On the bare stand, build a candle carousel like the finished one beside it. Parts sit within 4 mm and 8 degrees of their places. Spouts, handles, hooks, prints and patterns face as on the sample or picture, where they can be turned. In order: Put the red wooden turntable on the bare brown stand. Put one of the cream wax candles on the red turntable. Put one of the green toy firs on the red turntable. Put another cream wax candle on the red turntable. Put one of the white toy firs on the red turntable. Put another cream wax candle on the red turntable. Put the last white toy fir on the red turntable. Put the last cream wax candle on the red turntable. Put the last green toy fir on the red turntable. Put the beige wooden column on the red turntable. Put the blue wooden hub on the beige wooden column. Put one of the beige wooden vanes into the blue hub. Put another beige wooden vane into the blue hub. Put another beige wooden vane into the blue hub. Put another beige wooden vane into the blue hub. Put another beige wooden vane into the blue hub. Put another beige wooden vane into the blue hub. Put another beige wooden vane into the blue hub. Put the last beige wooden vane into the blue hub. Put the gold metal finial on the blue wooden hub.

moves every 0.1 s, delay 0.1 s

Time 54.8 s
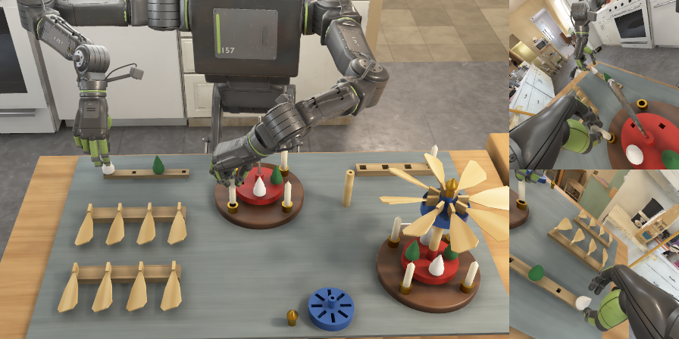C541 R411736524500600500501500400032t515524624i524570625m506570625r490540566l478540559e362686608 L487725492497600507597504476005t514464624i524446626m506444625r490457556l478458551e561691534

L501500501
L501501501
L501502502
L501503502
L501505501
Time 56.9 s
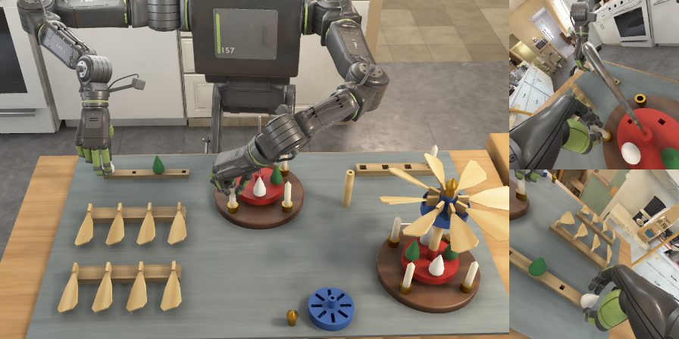C541 R411743524499600500501500400032t515524624i524570625m506570625r490540566l478540559e362688607 L487731492497600506597504476005t514464624i524446626m506444625r490457556l478458551e561694534

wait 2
L501500501
Rt500504500i500496500m500495500 Lt502493498i499505498m500503499
Lt499500500i500501500m500500501
Rm500495500 Lt500502500i500498500m500498500
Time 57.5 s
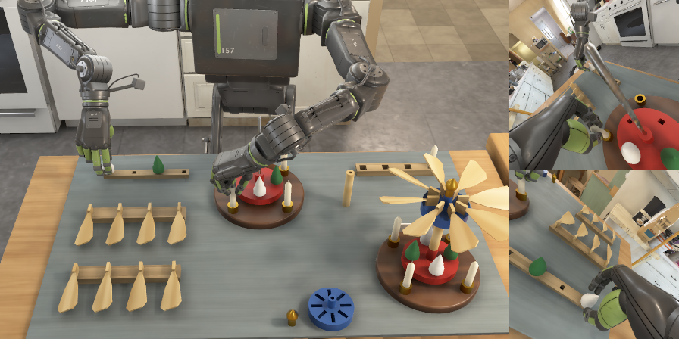C541 R411743524499600500501500400028t515525624i524568625m506568625r490540566l478540559e362688608 L487731492497600506597504476006t514465624i524445626m506444625r490457556l478458551e561694534

Rt500503500i500496500m500495500 Lt500504500i500496500m500496500
Rm500495500 Lt501510500i500486500m500489500r500501502l500501502
Rt500503500i500496500m500495500 Lt501513500i500484499m500485500r501503503l500502504
Rt500503500i500496500m500495500 Lt501508500i499488499m500491500r500502506l500501503
